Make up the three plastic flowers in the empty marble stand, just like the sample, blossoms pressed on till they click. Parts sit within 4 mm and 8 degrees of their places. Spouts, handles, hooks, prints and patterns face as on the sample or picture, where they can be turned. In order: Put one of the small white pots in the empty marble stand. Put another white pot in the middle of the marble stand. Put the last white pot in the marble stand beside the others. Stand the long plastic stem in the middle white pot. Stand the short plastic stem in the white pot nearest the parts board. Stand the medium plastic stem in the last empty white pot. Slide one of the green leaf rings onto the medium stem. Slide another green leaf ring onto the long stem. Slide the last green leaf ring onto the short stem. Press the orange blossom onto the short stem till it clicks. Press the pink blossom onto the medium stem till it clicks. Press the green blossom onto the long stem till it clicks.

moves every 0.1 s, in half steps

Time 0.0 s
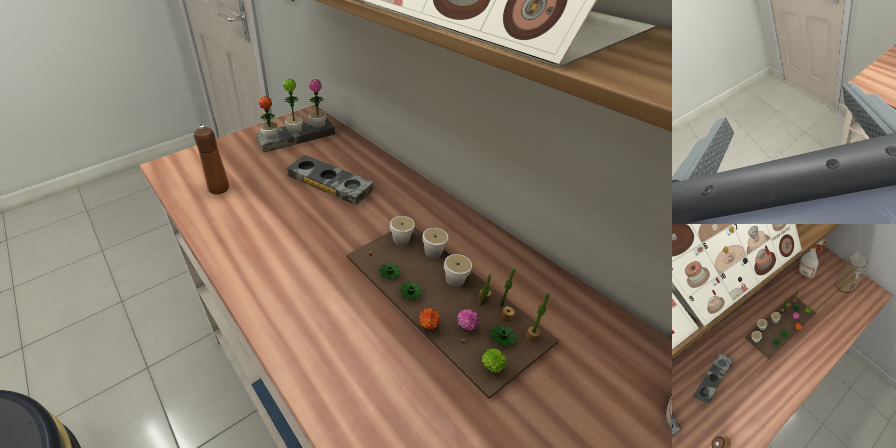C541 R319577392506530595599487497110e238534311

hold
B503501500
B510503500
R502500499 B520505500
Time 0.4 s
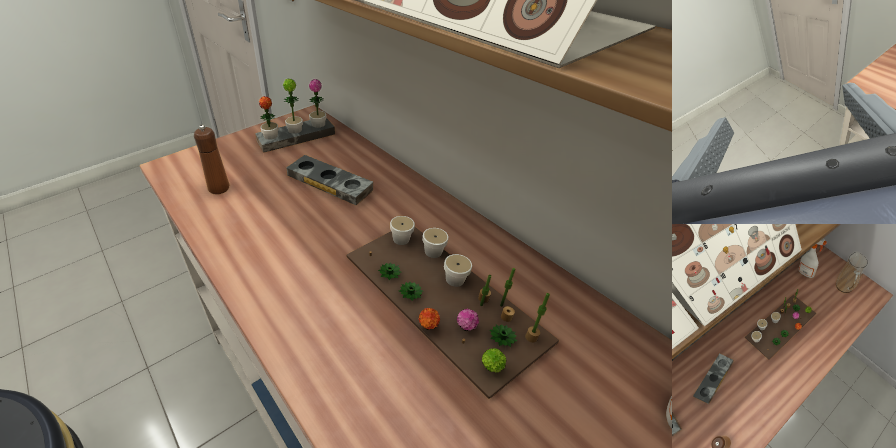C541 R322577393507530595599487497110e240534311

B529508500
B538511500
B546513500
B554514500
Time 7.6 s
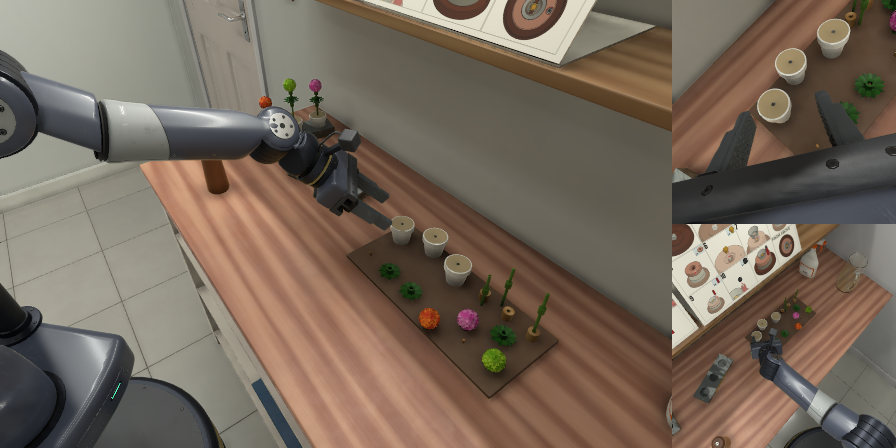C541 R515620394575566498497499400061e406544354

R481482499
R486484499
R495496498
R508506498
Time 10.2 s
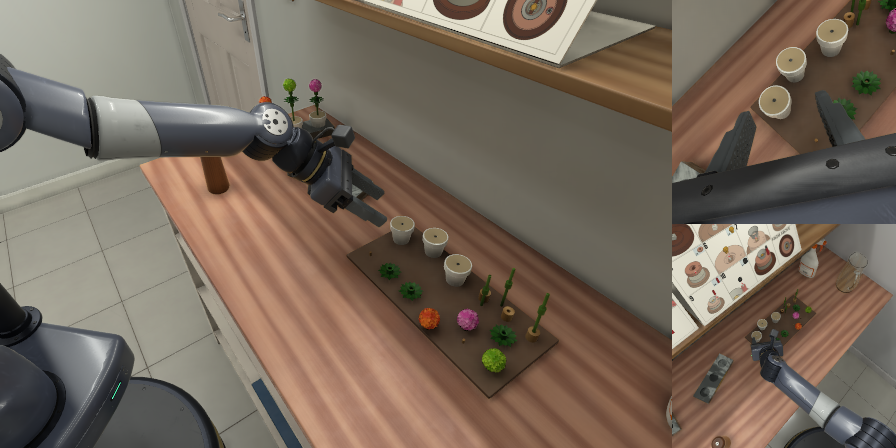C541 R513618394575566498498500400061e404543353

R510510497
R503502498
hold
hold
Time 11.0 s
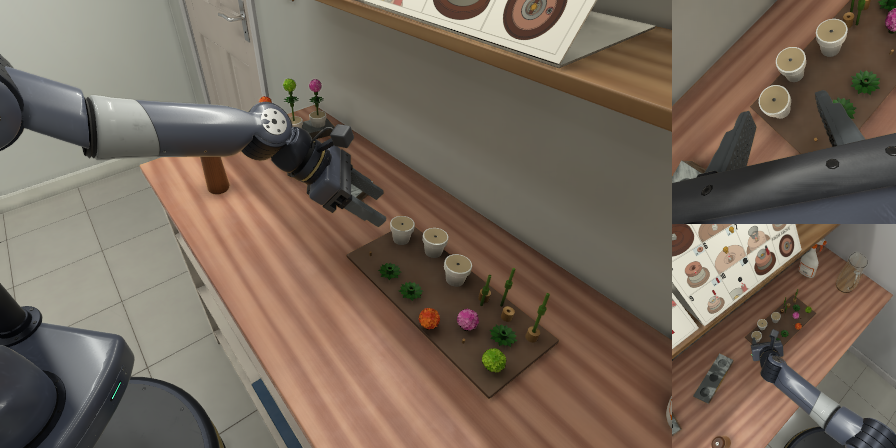C541 R512618394575566498498500400061e403543353

R508506498
R515512498
R512510498
R503502498
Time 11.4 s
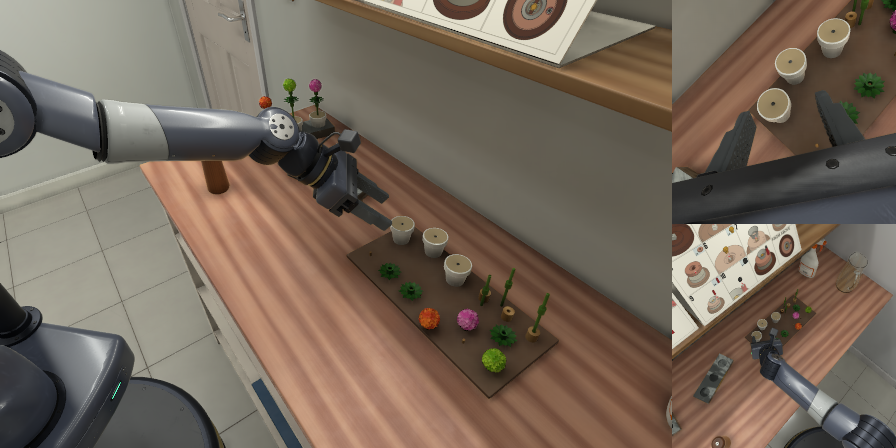C541 R515620394575566498498500400061e406544354

hold
hold
R488490500
R481482499
R486486499
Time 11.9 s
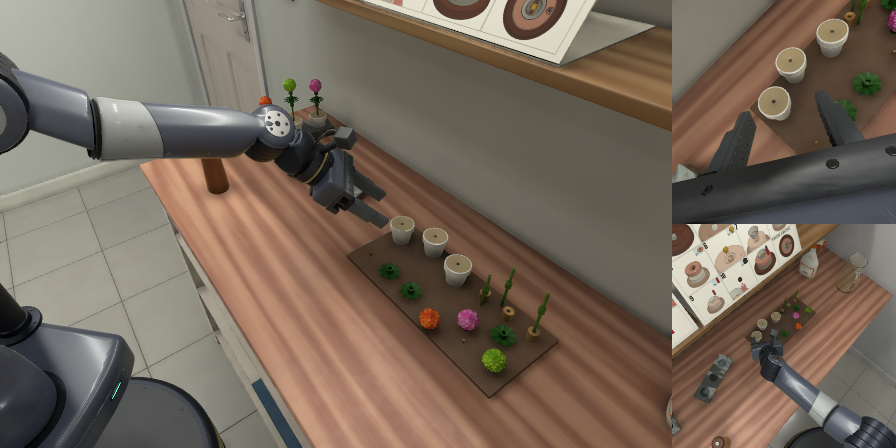C541 R513618394575566498498500400061e404543353

hold
R509506500
R515512498
R512510498
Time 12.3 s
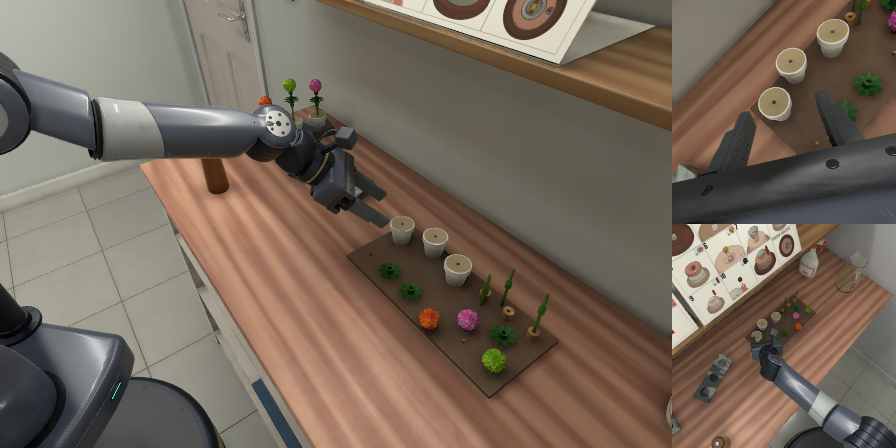C541 R514619394575566498498500400061e405544353

hold
hold
hold
R488490500
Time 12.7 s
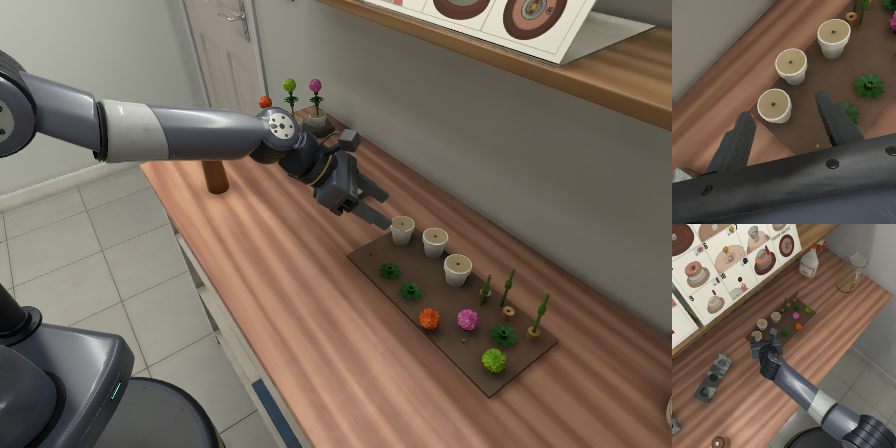C541 R515620394575566498498500400061e406544354

R481484499
R484486500
R495496498
R508506498
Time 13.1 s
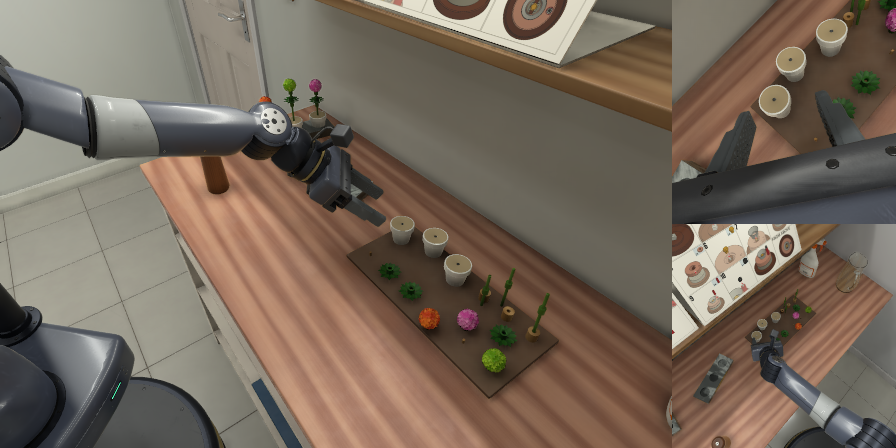C541 R513618394575566498498500400061e403543353

R517512497
R512510498
hold
hold
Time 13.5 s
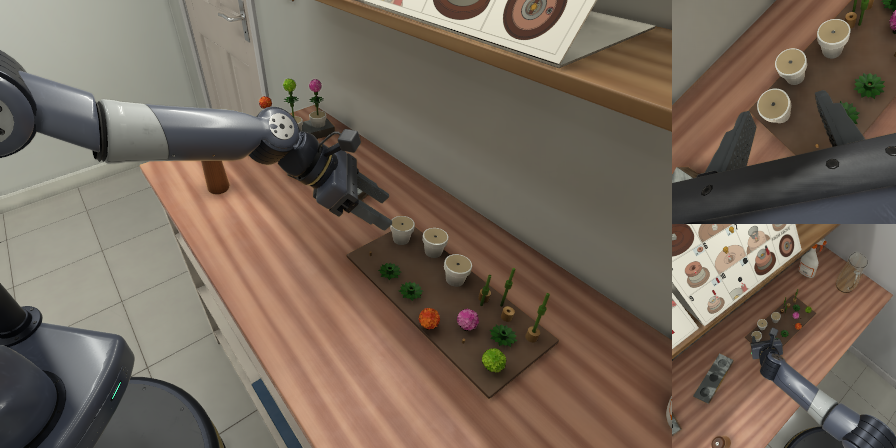C541 R515620394575566498498500400061e406544354

R488490500
R481484499
R486486499
R496496500
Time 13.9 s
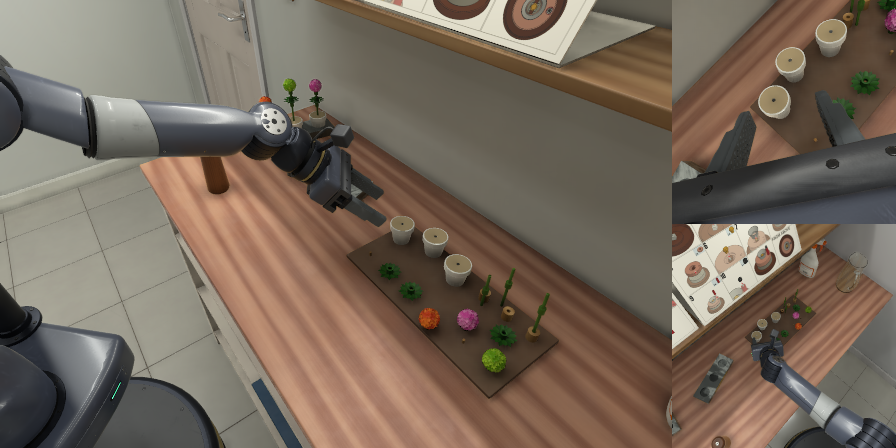C541 R512618394575566498498500400061e403543353

R507506501
R515512498
R512510498
hold
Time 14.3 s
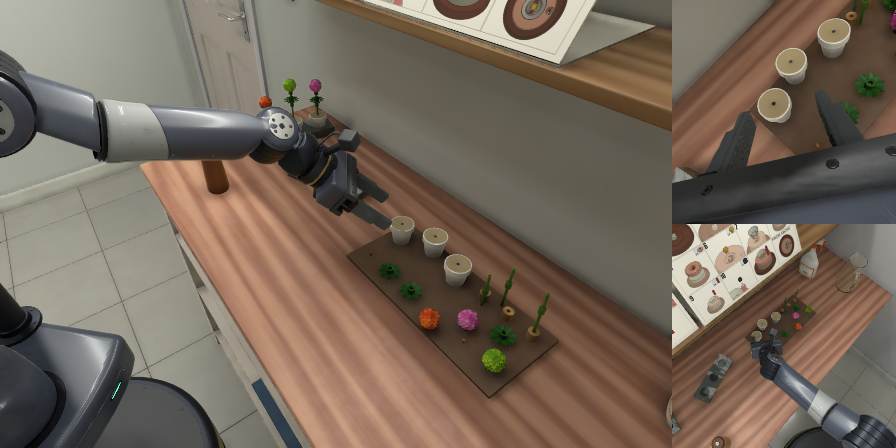C541 R515620394575566498498500400061e406544354

hold
hold
R489490497
R481484499
R486486499
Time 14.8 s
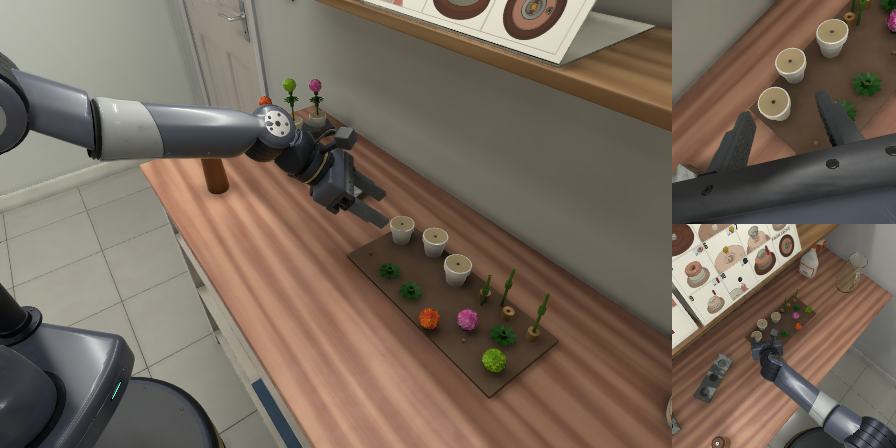C541 R514619394575566498498500400061e404543353

hold
R508506498
R515512498502502499500
R512510498
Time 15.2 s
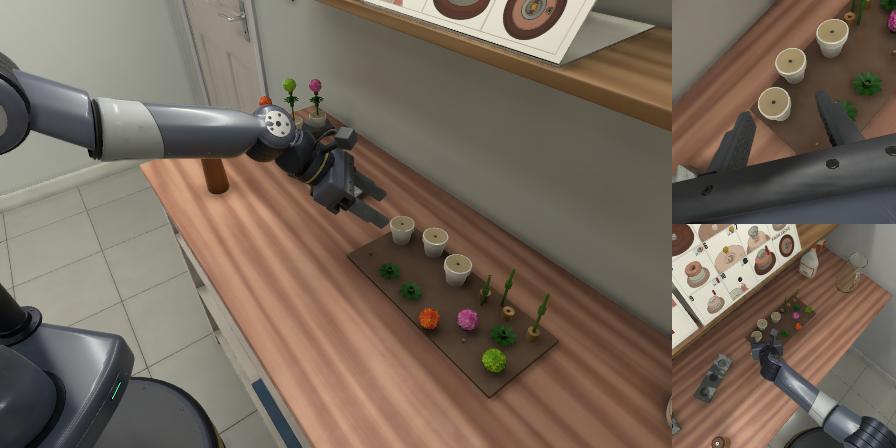C541 R514619394575566498498500400061e405544353

R503502498500500500500
hold
hold
R488490500
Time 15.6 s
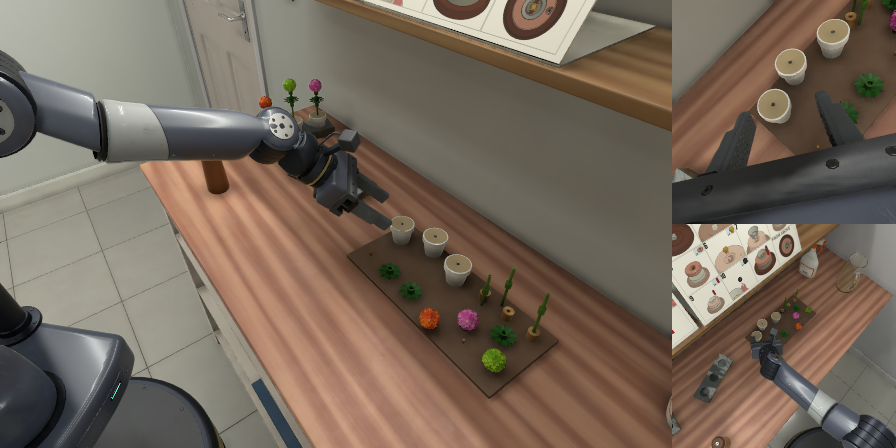C541 R515620394575566498497500400061e406544354

R481482499
R484486500
R495496498
R508506498
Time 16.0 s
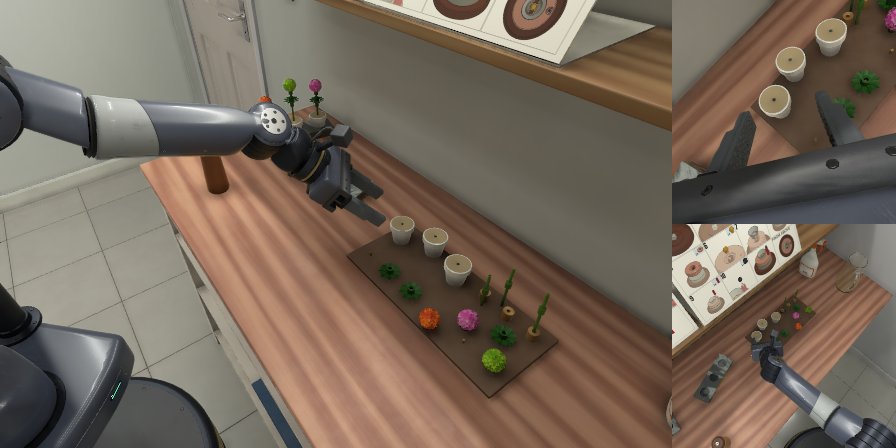C541 R512618394575566498497500400061e403543353

R517512497
R512510498
hold
hold
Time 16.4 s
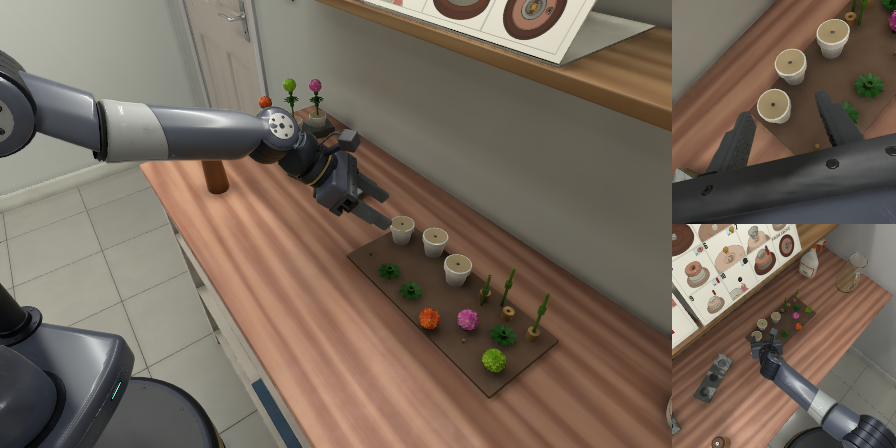C541 R515620394575566498497500400061e406544354

hold
R488490500
R482484501
R487488501
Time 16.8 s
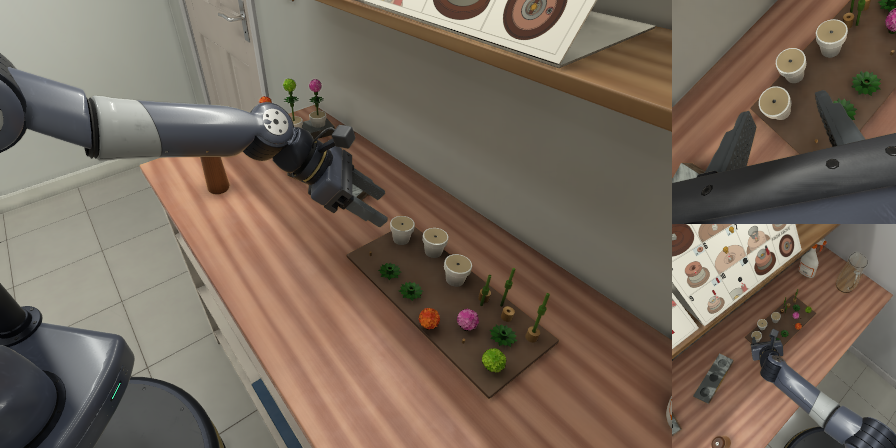C541 R513618394576566498497500400061e404543353

hold
R508506498
R515512498
R512510498
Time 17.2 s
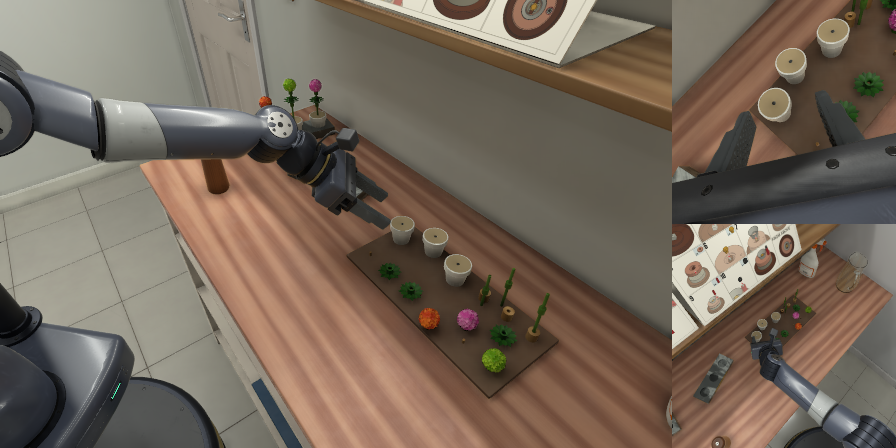C541 R514619394575566498497500400061e405544354

hold
R499498498
hold
R497498499
R488490500
R481484499
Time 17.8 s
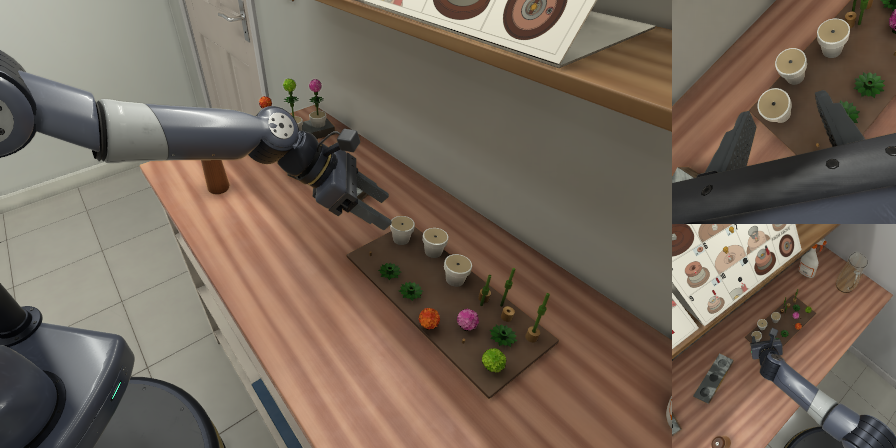C541 R514619394575566498497500400061e405544353

R486486499
R495496498
R508506498
R515512498500498500500
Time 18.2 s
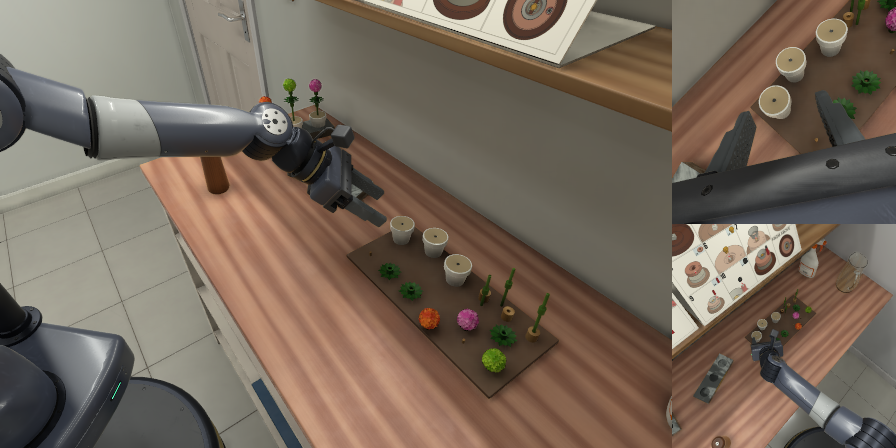C541 R513618394575566498497500400061e404543353

R511510499
R503502498
hold
hold
R488490500
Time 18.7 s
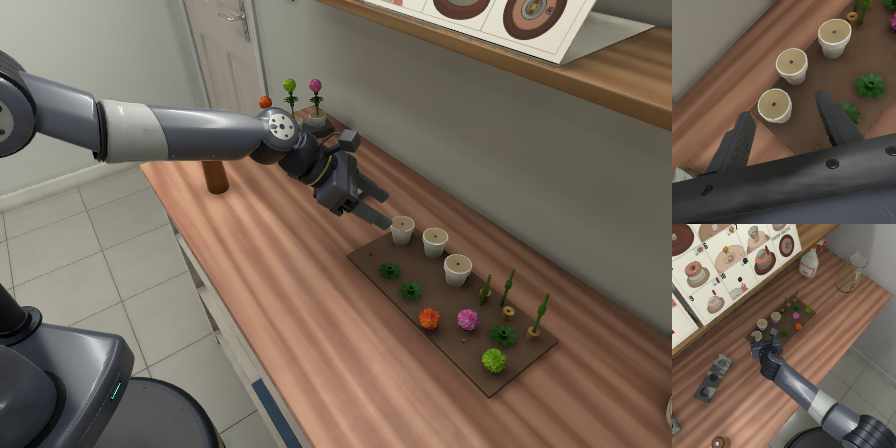C541 R515620394575566499498500400061e406544354

R481484499
R484486500
R496496500
R508506498
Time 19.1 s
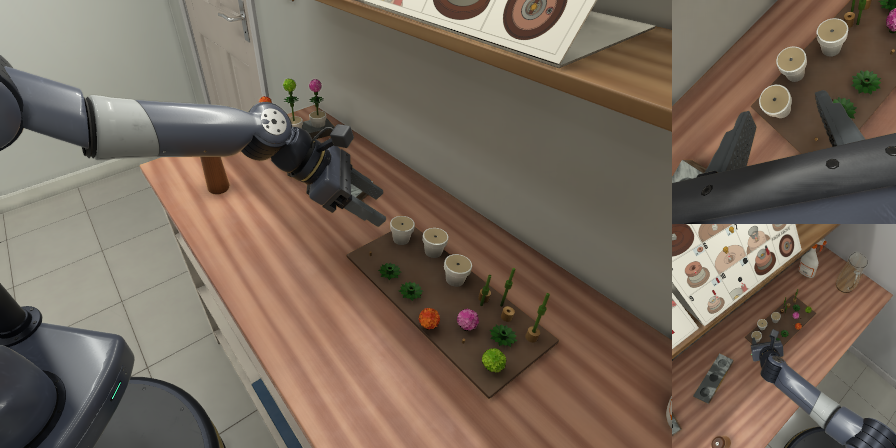C541 R512618394575566499498500400061e403543353

R517512497
R512510498
hold
hold
hold
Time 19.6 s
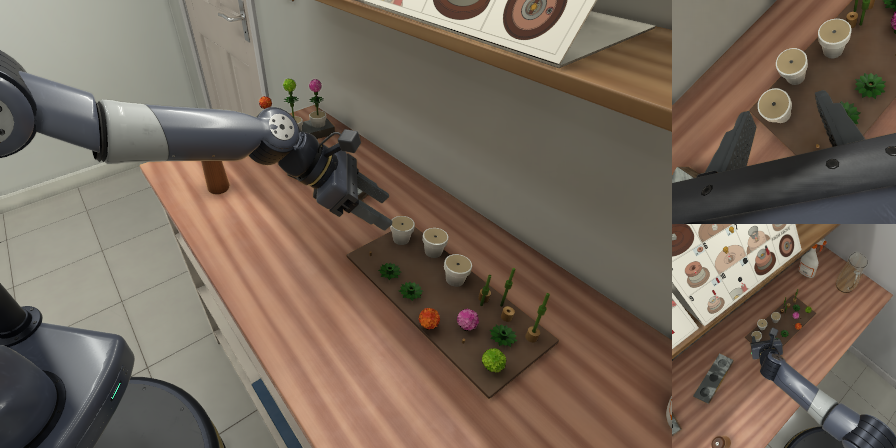C541 R515620394575566499498500400061e406544354

R488490500
R481482499500502500500
R484484500
R496496500
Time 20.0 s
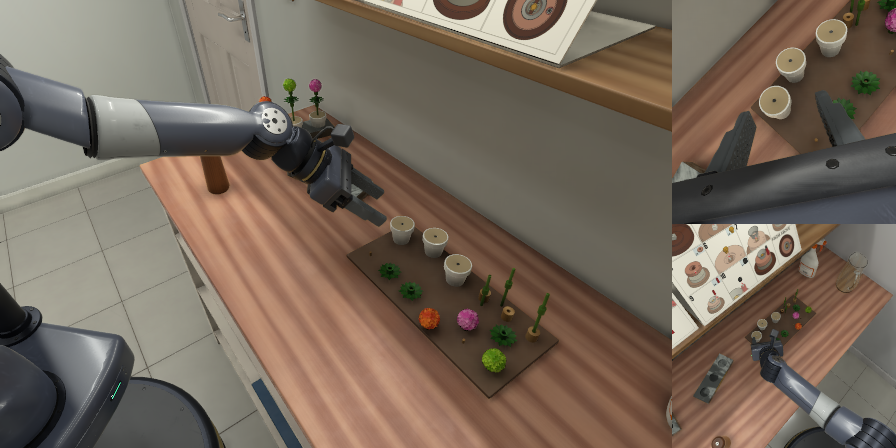C541 R512617394575566498498500400061e403543353

R508508498
R516512496
R512510498
hold
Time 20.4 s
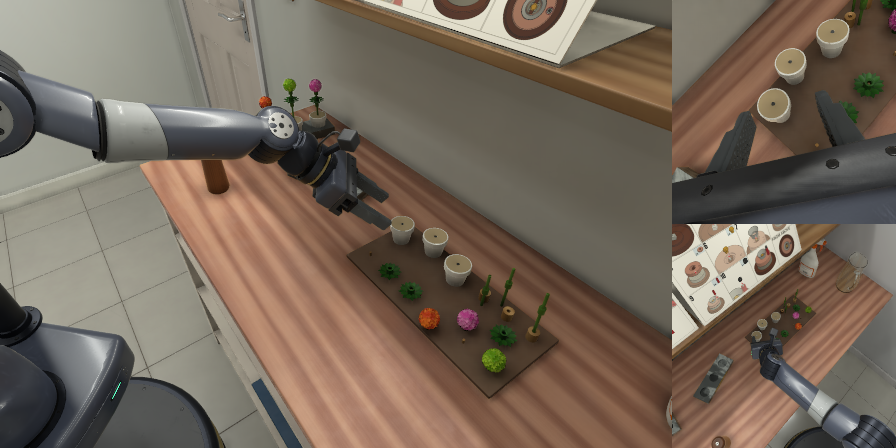C541 R515620394575566498497500400061e406544354

hold
hold
R488490500
R481482499
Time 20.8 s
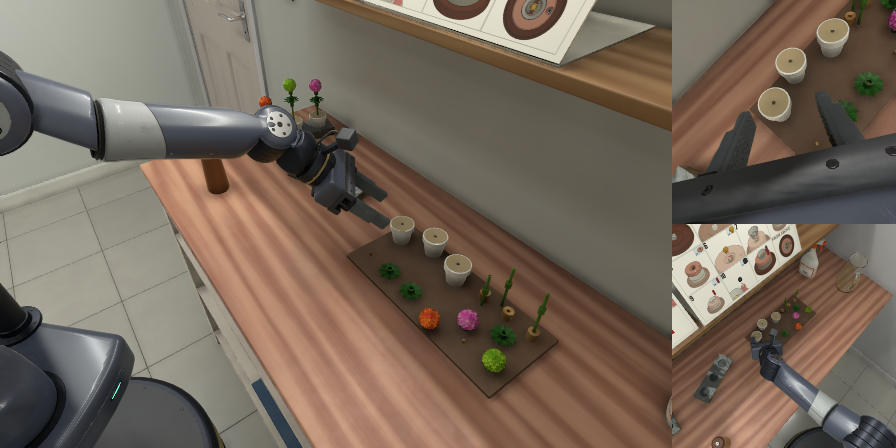C541 R514619394575566498498500400061e405544353

R486486499
hold
R508506498
R515512498
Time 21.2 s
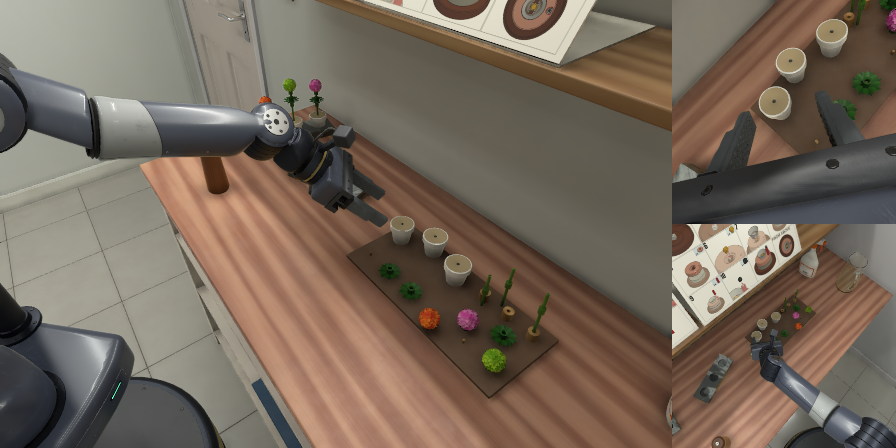C541 R514619394575566498497500400061e404543353

R512510498
R503502498
R499498498
hold
R497498499
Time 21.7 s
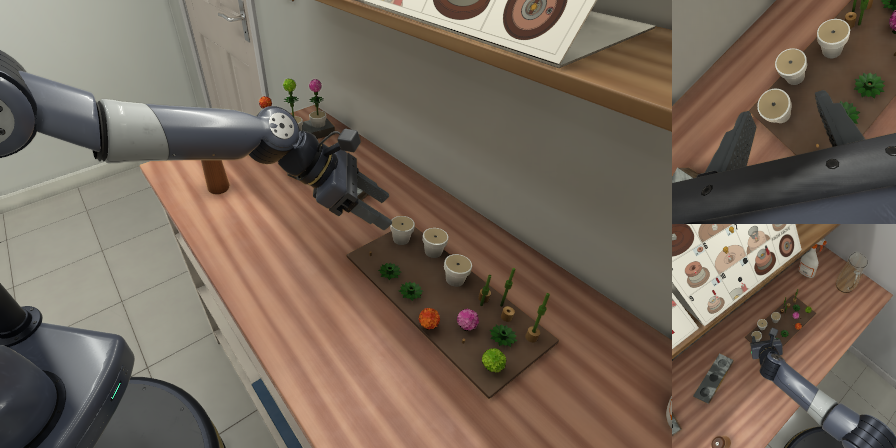C541 R515620394575566498497500400061e406544354

R488490500
R481484499
R486486499
R495496498
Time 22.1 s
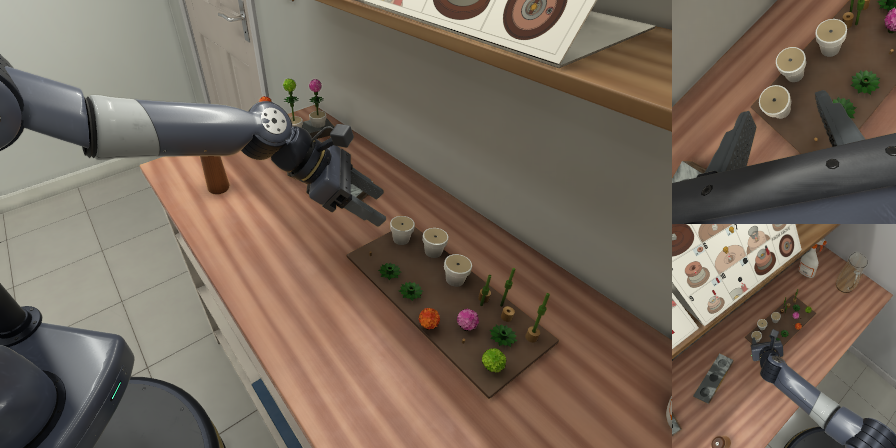C541 R512618394575566498498500400061e403543353

R508506498
R515514498
R512510498
R503502498
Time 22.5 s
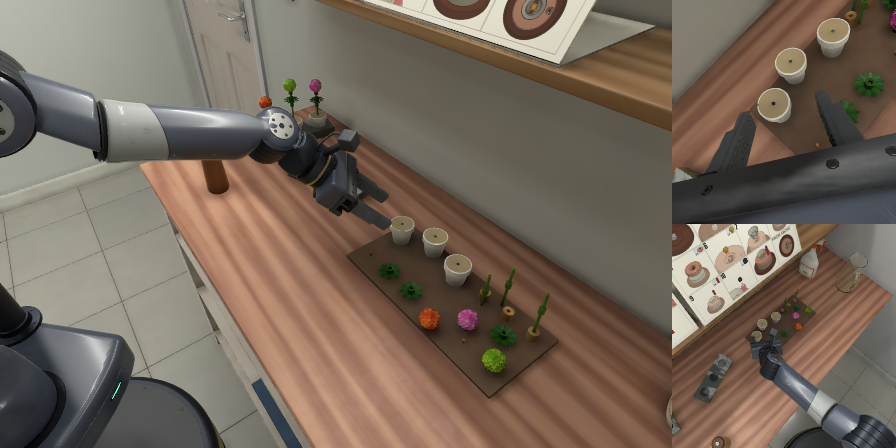C541 R515620394575566498497500400061e406544354

hold
hold
R488490500
R481484499
R486486499
